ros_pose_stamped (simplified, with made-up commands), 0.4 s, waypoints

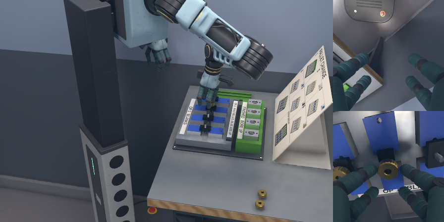R 293 -98 51, -8 12 -99, -83 -56 0, 30, tips 19 -23 131, 19 23 131, -19 23 131, -19 -23 131. L 242 182 104, 0 0 -100, -7 100 0, 52, tips 19 34 131, 19 -34 131, -19 -34 131, -19 34 131. Base. Camera -548 -1219 922, 42 72 -55, 85 -52 -3
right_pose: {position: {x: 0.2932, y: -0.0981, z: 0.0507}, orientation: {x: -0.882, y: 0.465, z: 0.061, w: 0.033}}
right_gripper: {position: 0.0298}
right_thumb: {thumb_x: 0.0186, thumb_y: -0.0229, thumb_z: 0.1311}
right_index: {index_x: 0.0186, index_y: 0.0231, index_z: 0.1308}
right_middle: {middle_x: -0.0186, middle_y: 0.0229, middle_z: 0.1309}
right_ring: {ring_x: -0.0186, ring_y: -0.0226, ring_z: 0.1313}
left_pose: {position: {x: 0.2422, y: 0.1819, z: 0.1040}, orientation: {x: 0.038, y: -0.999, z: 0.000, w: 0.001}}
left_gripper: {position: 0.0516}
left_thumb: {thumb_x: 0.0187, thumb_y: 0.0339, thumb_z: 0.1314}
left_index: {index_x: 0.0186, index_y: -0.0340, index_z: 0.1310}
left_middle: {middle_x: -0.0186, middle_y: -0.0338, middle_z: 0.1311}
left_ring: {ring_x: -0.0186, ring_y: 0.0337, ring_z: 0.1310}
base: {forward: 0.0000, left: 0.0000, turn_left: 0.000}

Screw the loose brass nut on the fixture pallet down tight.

right_pose: {position: {x: 0.2970, y: -0.0957, z: 0.0507}, orientation: {x: -0.831, y: 0.551, z: 0.058, w: 0.038}}
right_gripper: {position: 0.0090}
right_thumb: {thumb_x: 0.0186, thumb_y: -0.0204, thumb_z: 0.1311}
right_index: {index_x: 0.0186, index_y: 0.0169, index_z: 0.1308}
right_middle: {middle_x: -0.0186, middle_y: 0.0163, middle_z: 0.1309}
right_ring: {ring_x: -0.0186, ring_y: -0.0167, ring_z: 0.1313}
left_pose: {position: {x: 0.2421, y: 0.1818, z: 0.1040}, orientation: {x: 0.038, y: -0.999, z: -0.001, w: 0.001}}
left_gripper: {position: 0.0515}
left_index: {index_x: 0.0186, index_y: -0.0338, index_z: 0.1310}
left_middle: {middle_x: -0.0186, middle_y: -0.0341, middle_z: 0.1312}
left_ring: {ring_x: -0.0186, ring_y: 0.0340, ring_z: 0.1310}
base: {forward: -0.0003, left: 0.0001, turn_left: 0.000}
